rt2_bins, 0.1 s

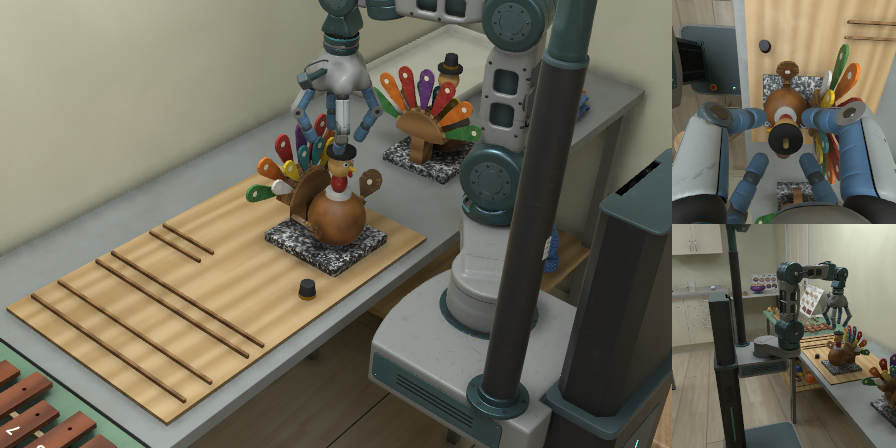R 440 -60 266, 0 0 -100, 74 -67 0, 63, tips 0 -41 158, 41 0 157, 0 41 158, -41 0 157. Base. Camera -515 1151 1114, 51 -66 -56, -76 -64 6

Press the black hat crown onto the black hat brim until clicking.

0 124 144 121 128 126 141 155 128 128 128 128 128 128 128 128 128 128 128 128 128 128 128
